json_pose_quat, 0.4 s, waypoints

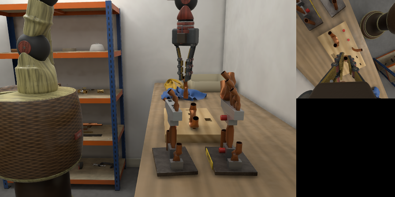R 654 38 222, -1 6 -100, -95 30 3, 14. Camera 690 -920 345, -18 96 -22, 98 18 -2
{"arm": {"position": [0.654, 0.038, 0.222], "rotation": [0.015, -0.591, 0.806, 0.027], "gripper": 0.014}}

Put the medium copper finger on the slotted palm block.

{"arm": {"position": [0.639, -0.111, 0.267], "rotation": [0.003, -0.371, 0.928, 0.014], "gripper": 0.000}}
